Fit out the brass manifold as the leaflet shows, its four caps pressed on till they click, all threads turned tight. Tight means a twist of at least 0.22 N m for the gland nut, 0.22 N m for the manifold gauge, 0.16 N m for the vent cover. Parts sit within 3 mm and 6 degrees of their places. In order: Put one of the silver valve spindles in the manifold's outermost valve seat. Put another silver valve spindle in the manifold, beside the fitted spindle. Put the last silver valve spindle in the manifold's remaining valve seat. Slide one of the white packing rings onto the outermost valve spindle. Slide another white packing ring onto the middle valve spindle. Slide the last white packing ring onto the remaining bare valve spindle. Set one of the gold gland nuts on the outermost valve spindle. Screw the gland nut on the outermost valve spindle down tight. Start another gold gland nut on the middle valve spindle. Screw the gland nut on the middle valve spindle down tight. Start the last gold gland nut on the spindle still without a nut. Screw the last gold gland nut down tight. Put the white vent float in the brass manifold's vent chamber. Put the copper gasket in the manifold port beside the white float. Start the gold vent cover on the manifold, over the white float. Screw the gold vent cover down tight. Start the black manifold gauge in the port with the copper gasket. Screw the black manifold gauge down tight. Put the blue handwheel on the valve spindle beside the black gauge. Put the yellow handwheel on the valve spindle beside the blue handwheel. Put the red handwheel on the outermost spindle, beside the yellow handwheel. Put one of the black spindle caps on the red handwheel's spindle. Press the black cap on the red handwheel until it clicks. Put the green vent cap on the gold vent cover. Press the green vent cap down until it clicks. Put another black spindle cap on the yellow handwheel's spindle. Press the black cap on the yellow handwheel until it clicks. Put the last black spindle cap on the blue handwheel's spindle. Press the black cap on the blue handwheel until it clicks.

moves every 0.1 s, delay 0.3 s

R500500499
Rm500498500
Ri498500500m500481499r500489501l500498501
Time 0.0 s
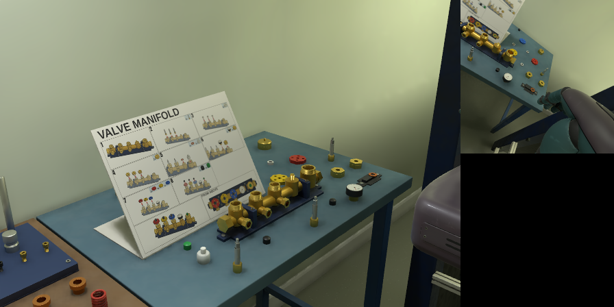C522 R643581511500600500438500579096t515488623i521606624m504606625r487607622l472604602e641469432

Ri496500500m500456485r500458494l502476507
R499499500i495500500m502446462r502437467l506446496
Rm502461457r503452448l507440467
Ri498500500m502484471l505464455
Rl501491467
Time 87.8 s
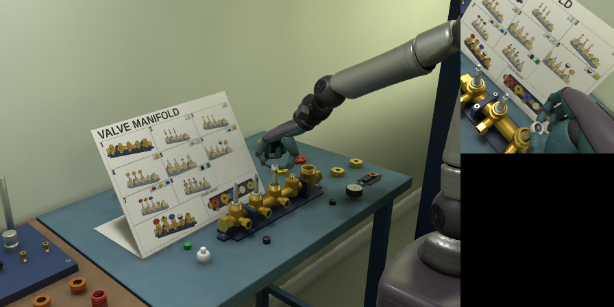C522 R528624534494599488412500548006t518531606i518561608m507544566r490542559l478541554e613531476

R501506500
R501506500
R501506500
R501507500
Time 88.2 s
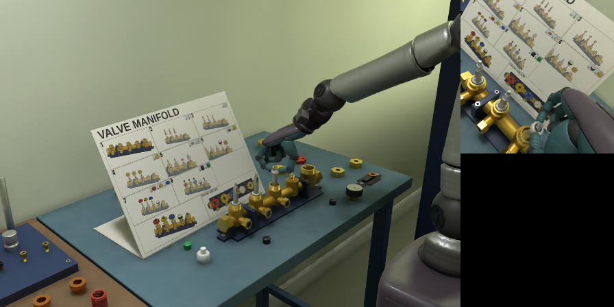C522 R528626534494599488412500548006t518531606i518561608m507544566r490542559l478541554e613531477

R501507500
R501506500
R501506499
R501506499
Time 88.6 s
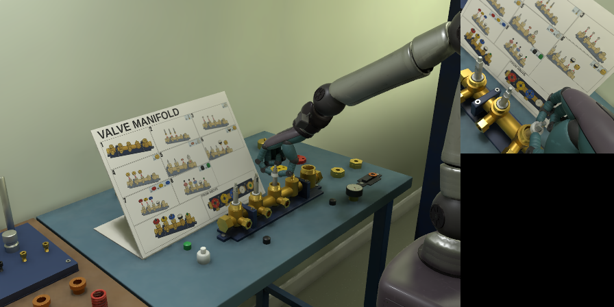C522 R528628534493599488412500548006t518531606i518561608m507544566r490542559l478541554e612531479

R501506500
R501506500
R501506500
R501506499
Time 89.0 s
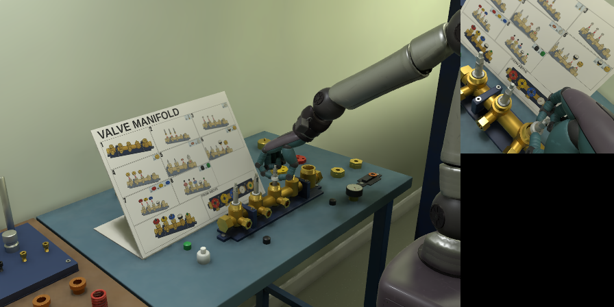C522 R528631534494599488412500548006t518531606i518561608m507544566r490542559l478541554e612531481

R501504500
R501502500
hold
hold
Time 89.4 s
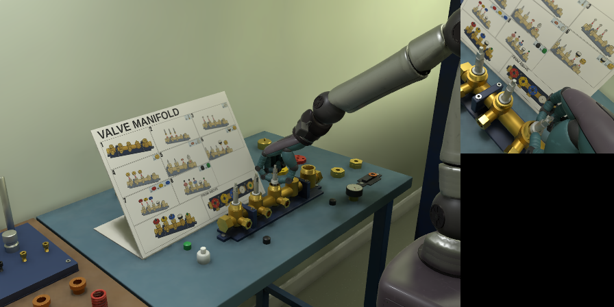C522 R528633534494599488412500548006t518531606i518561608m507544566r490542559l478541554e612532483

hold
R500500499
hold
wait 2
Rt499501499i500497499
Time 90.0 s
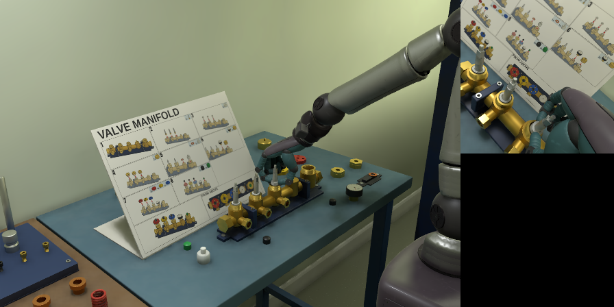C522 R528634534493599488412500548006t518531606i518561608m507544566r490542559l478541554e612532483

R501499500t499500500i500499500
R501497500t500499500i500501500
R501495500t500497500i500503500
R501488500t500495500i500505500
R501481499t500493499i499509499m500499503r500499503l500499502
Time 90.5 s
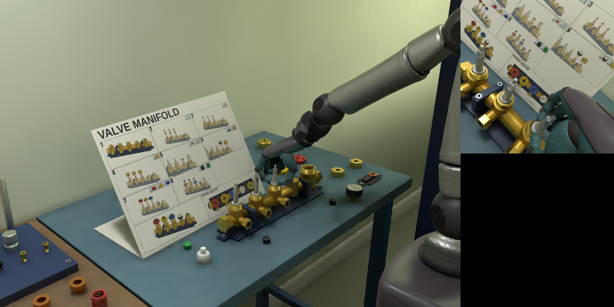C522 R528633534494599488412500548007t517530607i518562608m507544566r490542559l478541554e612532483

R501474499t500495500i499507499m500499505r500499505l501498503
R501470499i499503500m500500506l501499503
R501471500r500499503l501499502
R501475500r500500502l500500502
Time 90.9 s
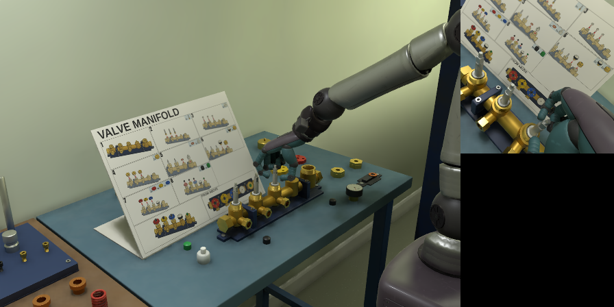C522 R528628534493599488412500548018t517523606i517570607m507543569r490541562l478539555e612531479

R501484500m500500501r500500502l500500502
hold
Rl500500501
hold
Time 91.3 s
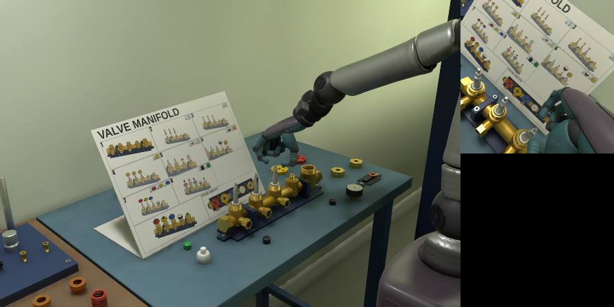C522 R528620534493599488412500548019t517523606i517571608m507544573r490540565l479539558e613530474

hold
Rt500500501i500501502m500500501
Rt500495508i500508510m499501512
Rt502483516i501521516m498509532
Rt500472515i505529512m499538546
Rt499472507i506521505m501559535
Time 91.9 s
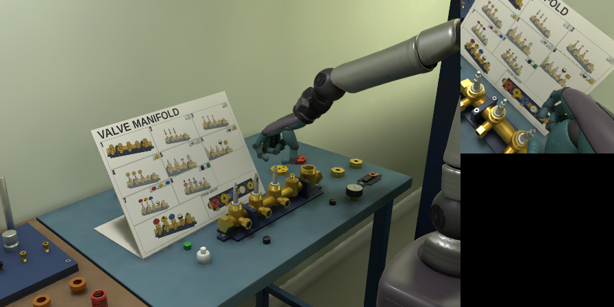C522 R528619534493599488412500548022t517522609i517574612m506543578r490540566l479539559e613530473

Rt497484501i505509501m502543516
Ri503503500m501524501
Rt498498499i501503499m500510499
Rm500507500
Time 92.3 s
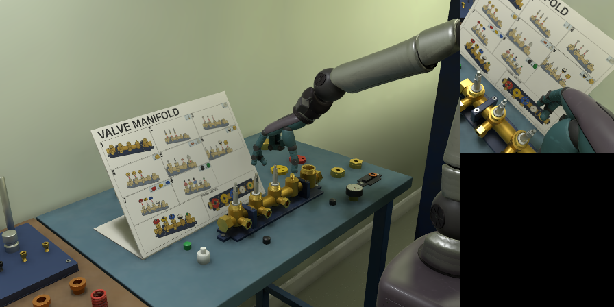C522 R528619534494599488412500548094t517490624i522603625m506596626r490540566l479539559e613530473

hold
Rt500499500
hold
hold
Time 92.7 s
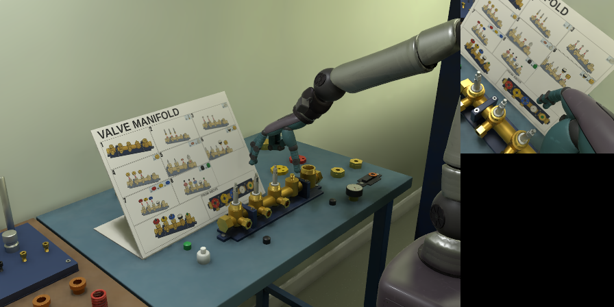C522 R528619534493599488412500548096t515488623i523606624m506607625r490540566l479539559e613530473

hold
R501499500
R501496500e501497500
R501491500e501492500
R502485500e500485500
R502480500e500480500
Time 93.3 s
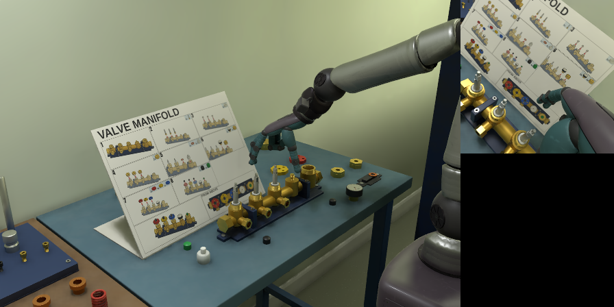C522 R528619534494599488412500548096t515488623i523606624m506607625r490540566l479539559e613530473

R501476500e500476500
R501471500e500475499
R501468500e500474497
R501469500e501474497
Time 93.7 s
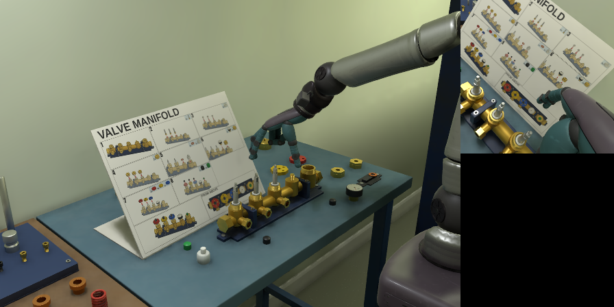C522 R528613534493599488412500548096t515488623i523606624m506607625r490540566l479539559e613524473

R501472500e500474499
R501474500e500474500
R501474500e500474500
R501473500e500474500
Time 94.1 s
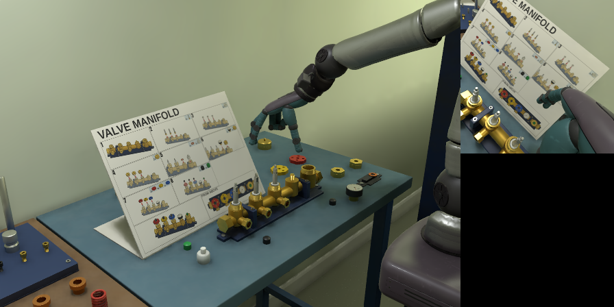C522 R528603534493599488412500548096t515488623i523606624m506607625r490540566l479539559e614515472

R501474500e500474501
R501473500e500474500
R501475500e500474500
R501473500e500474500
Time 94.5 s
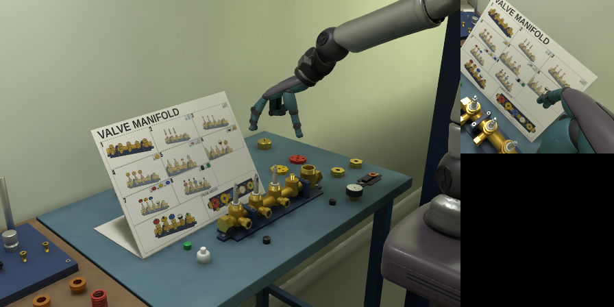C522 R528594534493599488412500548096t515488623i523606624m506607625r490540566l479539559e613506472

R501474499e500474500
R501473499e501474500
R502474499e500474500
R502473500e500474500
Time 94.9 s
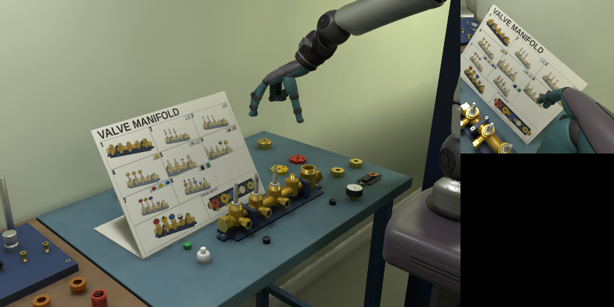C522 R528585534493599488412500548096t515488623i523606624m506607625r490540566l479539559e613497472

R501473500e500474500
R501475500e500474501
R501475500e500474501
R501475500e500474501
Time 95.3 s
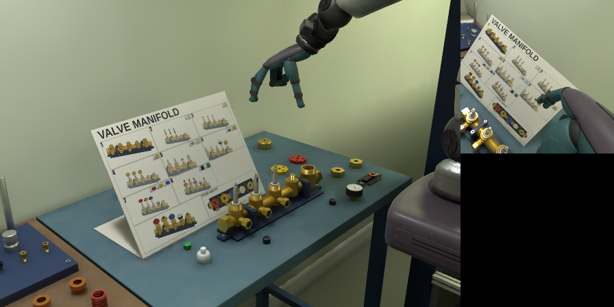C522 R528576534493599488412500548096t515488623i523606624m506607625r490540566l479539559e614488472

R501473500e500474500
R501473500e500474499
R501473499e500474499
R501474499e500474500
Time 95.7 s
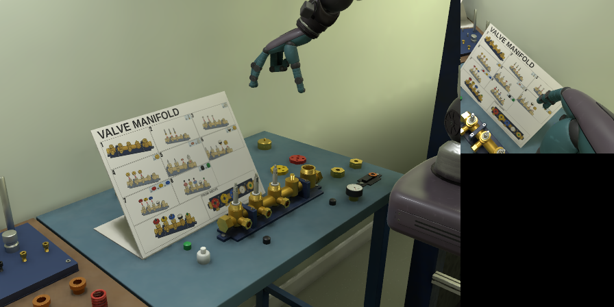C522 R528567534494599488412500548096t515488623i523606624m506607625r490540566l479539559e614479473

R502474500e500474500
R502474500e500474501
R502476500e500474502
R501481500e500475504
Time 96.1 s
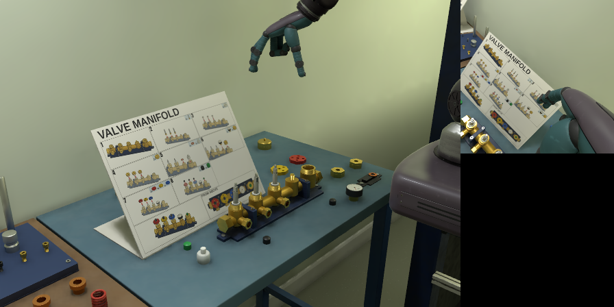C522 R528558534493599488412500548096t515488623i523606624m506607625r490540566l479539559e613470472

R501486500e499481503
R501492500e499489502
hold
hold
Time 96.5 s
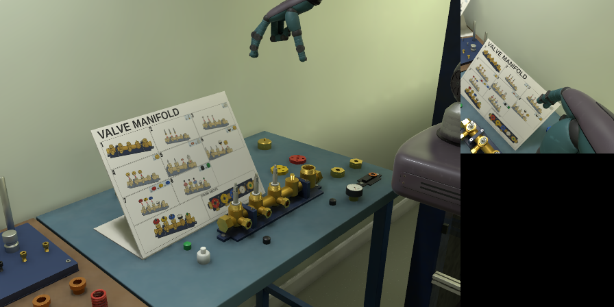C522 R528550534493599488412500548096t515488623i523606624m506607625r490540566l479539559e613461473

hold
B501500500
B507502500
B519504500
B533508500
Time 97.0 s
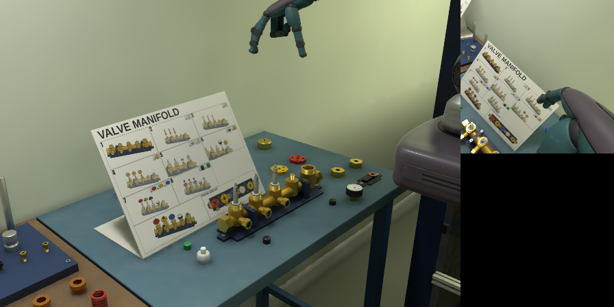C522 R528549534494599488412500548096t515488623i523606624m506607625r490540566l479539559e613460474

B546510500
B554513499
B559513499
B560514500
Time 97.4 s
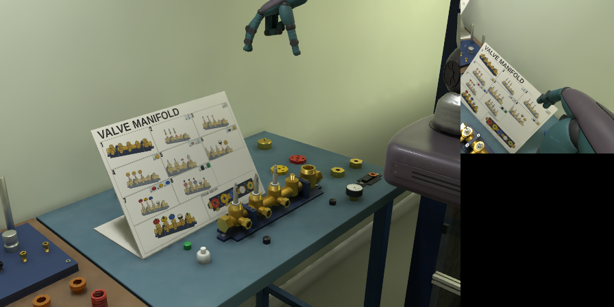C522 R520548539493599488412500548096t515488623i523606624m506607625r490540566l479539559e602460481

B557513500
B551512500
B542509500
B530507500
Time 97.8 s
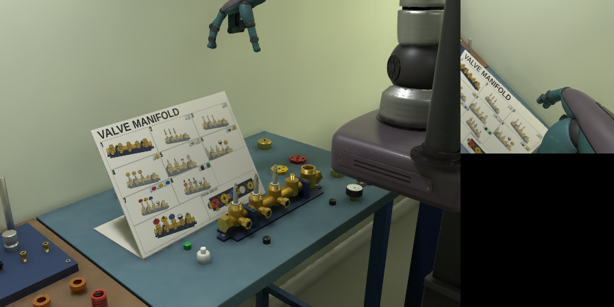C522 R498549554494599488412500548096t515488623i523606624m506607625r490540566l479539559e581460494

B516504499
hold
hold
hold
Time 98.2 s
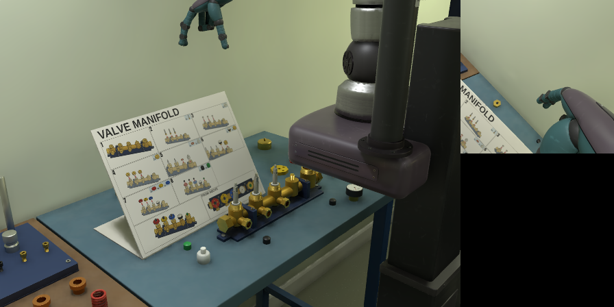C522 R483549563494599488412500548096t515488623i523606624m506607625r490540566l479539559e569460501

hold
hold
hold
R502499499
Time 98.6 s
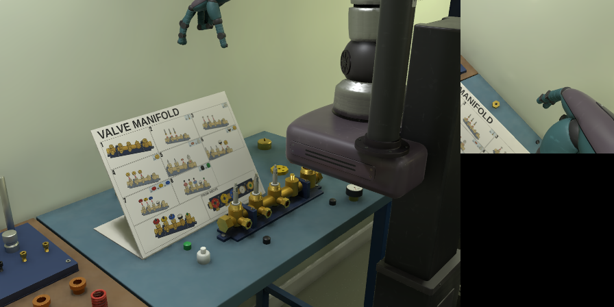C522 R485548562493599488412500548096t515488623i523606624m506607625r490540566l479539559e569460501

hold
hold
hold
R495506500500496500500t500505501i500492501m500494500
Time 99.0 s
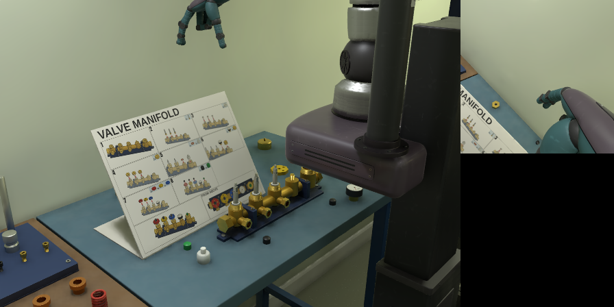C522 R484549563493599488412500548096t515488623i523606624m506607625r490540566l479539559e569460502

R489512501501492499500t500511501i500483501m500488500
R481521502501488499500t500512501m500488500
R476526502501485499500t500512500i500487500m500488500
R471531502501481499500t500512500i500493500m500488500
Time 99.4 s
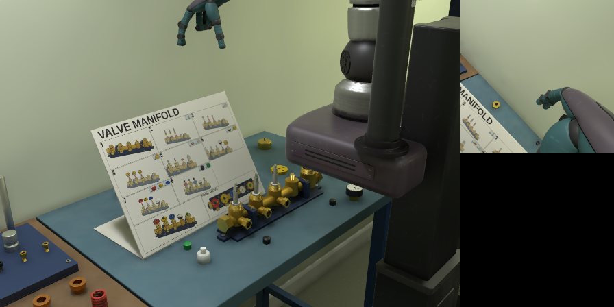C522 R482550563494599488410500544089t515494624i523596625m506600625r490540566l479539559e569460505

R468535502502479499500t500512500i500494500m500488500
R466538502502478499500t500505500i500495500m500495500
R466539501502478499500t500504500m500496500
R466540501502478499500t500501500i500499500m500499500
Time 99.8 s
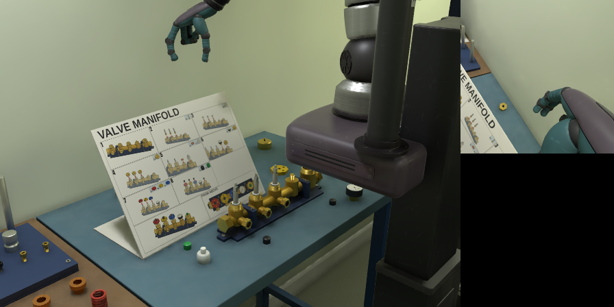C522 R474559563498599488404502528062t515508624i523584625m506586625r490540566l479539559e565463517

R466541500503478500500t500506499i500497500m500496499r500500499l500501499
R467545498503478501500t500501500i500499500m500499500r499500500l501500500
R467548497503477501500t500505500i500496500m500496500r500500499l500500499
R468552495503477502500t500499500i501501500m500500501r500500501l500500501
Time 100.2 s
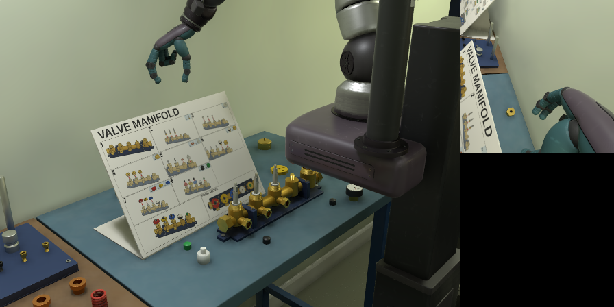C522 R462573564503599490400503501053t515513624i523580625m506581625r490540566l479539559e556472537

R468554494502478502500t500499500m500501500
R469556494502478502500i500502500
R470556494502478502500
R470557493502479503500
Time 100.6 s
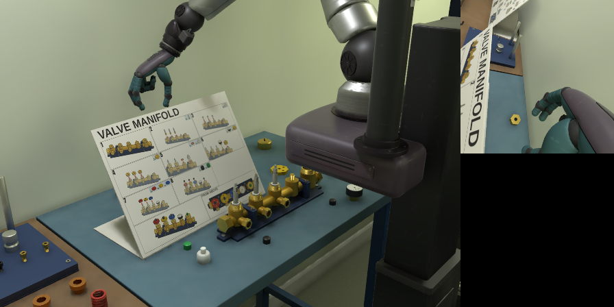C522 R449593563504600495404502470049t515515624i524579625m506579626r490540566l478539559e542491556

R471557493502479503500
R473556493502481503500
R475555494502482503500
R480551495501486502500
